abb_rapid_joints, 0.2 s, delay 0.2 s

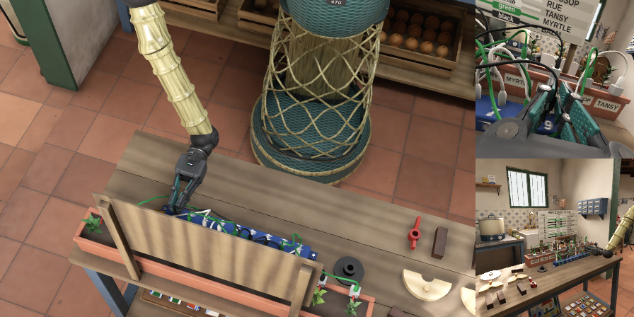R joints 110 36 20 106 -16 76 152, 877 -364 883, 99 -15 -3, -15 -99 -1, 11. Torso joints 643. Base. Camera 1556 -59 2308, -51 -10 -85, -18 98 0
MoveAbsJ [109.9,35.7,19.7,106.1,-16.0,76.3,152.1], vmax, fine, tool0;
g_MoveTo 10.9;
Set_torso [642.7];
Set_base [0.0,0.0,0.0];

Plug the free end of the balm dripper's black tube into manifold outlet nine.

MoveAbsJ [109.1,35.4,20.1,104.6,-16.0,75.5,152.4], vmax, fine, tool0;
g_MoveTo 0.0;
